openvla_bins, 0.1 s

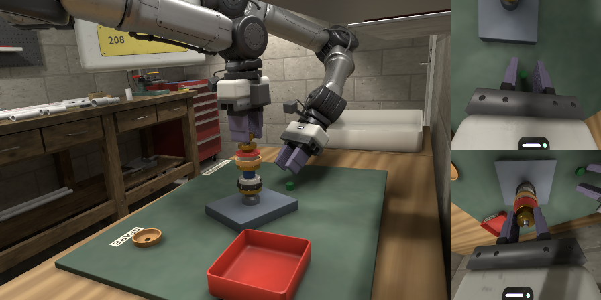R 41 -32 626, 8 97 24, 70 -23 67, 29. L 145 34 754, -56 82 -16, -50 -18 85, 29. Base. Camera 306, -8 -97 -25

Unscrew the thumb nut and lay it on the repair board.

128 127 128 124 84 117 62 128 128 128 128 128 128 78 128 128 128
